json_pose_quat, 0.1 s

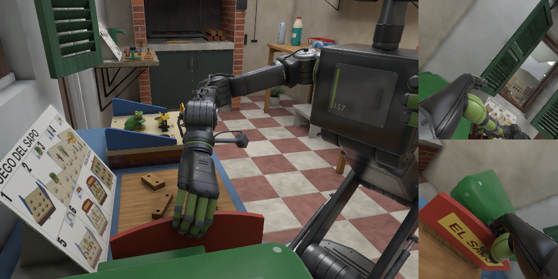R 628 1 134, 37 3 -93, 33 93 16, 28, tips 15 25 124, 21 68 125, 4 68 126, -13 69 122, -27 70 110. L 492 267 430, 19 -98 -5, -94 -17 -29, 96, tips 15 12 123, 21 -106 124, 4 -106 125, -13 -107 122, -28 -104 102. Base. Camera 869 378 518, -54 -73 -41, -81 59 1
{"right": {"position": [0.628, 0.001, 0.134], "rotation": [0.181, 0.181, 0.965, 0.050], "gripper": 0.028, "thumb": [0.015, 0.025, 0.124], "index": [0.021, 0.068, 0.125], "middle": [0.004, 0.068, 0.126], "ring": [-0.013, 0.069, 0.122], "little": [-0.027, 0.070, 0.110]}, "left": {"position": [0.492, 0.267, 0.430], "rotation": [0.354, 0.485, -0.539, 0.591], "gripper": 0.096, "thumb": [0.015, 0.012, 0.123], "index": [0.021, -0.106, 0.124], "middle": [0.004, -0.106, 0.125], "ring": [-0.013, -0.107, 0.122], "little": [-0.028, -0.104, 0.102]}, "base": [0.000, 0.000, 0.000]}

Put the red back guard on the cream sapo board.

{"right": {"position": [0.629, 0.001, 0.134], "gripper": 0.017, "thumb": [0.015, 0.030, 0.124], "index": [0.021, 0.063, 0.125], "middle": [0.004, 0.062, 0.126], "ring": [-0.013, 0.064, 0.122], "little": [-0.027, 0.066, 0.110]}}
